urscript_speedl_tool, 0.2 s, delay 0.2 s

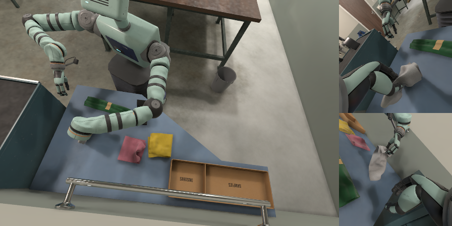R -475 753 465, 1 97 -26, 6 -26 -96, 30, tips 13 18 104, 18 61 105, 3 61 105. L -315 738 239, 10 99 -5, 87 -11 -49, 1, tips 15 -35 103, 18 -49 104, 3 -48 105. Base. Camera 875, 10 90 43, 99 -11 0

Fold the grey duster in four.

speedl(in_tool([0.001, 0.001, 0.000, 0.00, 0.00, 0.00]), a=5) # right
rq_move(161) # right
set_thumb([0.000, 0.000, 0.000]) # right
set_index([0.000, 0.000, 0.000]) # right
set_middle([0.000, 0.000, 0.000]) # right
speedl(in_tool([-0.005, 0.088, 0.080, 0.00, 0.00, 0.00]), a=5) # left
rq_move(255) # left
set_thumb([0.000, 0.000, 0.000]) # left
set_index([0.000, 0.000, 0.000]) # left
set_middle([0.000, 0.000, 0.000]) # left
set_base([0.000, 0.000, 0.00])
